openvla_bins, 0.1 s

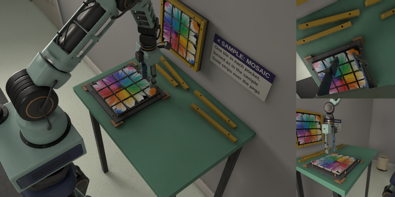R 1 -84 1357, 0 65 76, 51 65 -56, 54. Base. Camera 1035, 0 -66 -75

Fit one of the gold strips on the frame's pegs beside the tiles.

144 135 120 128 141 145 99 128 128 128
